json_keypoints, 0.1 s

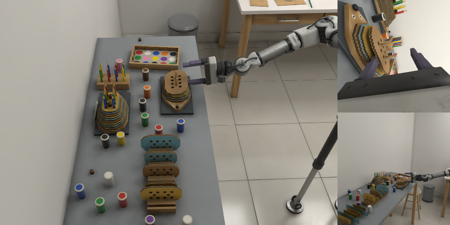R 769 -299 105, 99 -2 -15, 15 0 99, 83. Base. Camera 889 808 1032, -3 -69 -72, -100 4 0
{"arm": {"points": [650.2, -296.7, 122.5, 761.1, -298.6, 53.4, 776.6, -298.5, 155.6]}, "base": [0.0, 0.0, 0.000]}

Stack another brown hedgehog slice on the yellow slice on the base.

{"arm": {"points": [640.2, -296.4, 124.6, 751.0, -298.3, 55.5, 766.7, -298.1, 157.6]}, "base": [-0.1, 0.0, 0.000]}
